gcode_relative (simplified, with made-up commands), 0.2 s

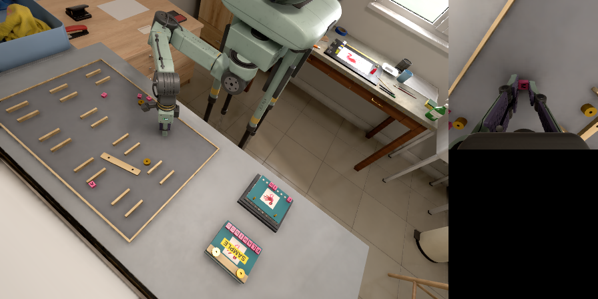R 558 -92 808, -1 0 -100, 74 67 -1, 18. Base. Camera 990 278 1554, -58 -14 -80, -56 79 26

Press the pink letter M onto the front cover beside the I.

G91 G1 X-0.5 Y1.8 Z20.1 A0.0 B0.0 C0.0 S0.4
